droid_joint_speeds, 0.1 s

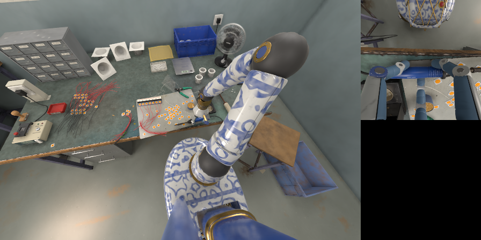R joints 49 29 39 137 -38 25 -40, 363 -62 786, 0 5 -100, 48 88 4, 42, tips 0 -36 147, 32 15 147, -14 8 148. Torso joints 474. Base. Camera 4 137 1480, 48 -11 -87, -22 -98 0

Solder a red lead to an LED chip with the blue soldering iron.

[0.08, -0.05, 0.10, -0.02, 0.09, 0.08, -0.08, 0.81, 0.000, 0.000, 0.000, 0.000, 0.000, 0.000, 0.000, 0.000, 0.000, 0.000, 0.000, 0.000, 0.00]
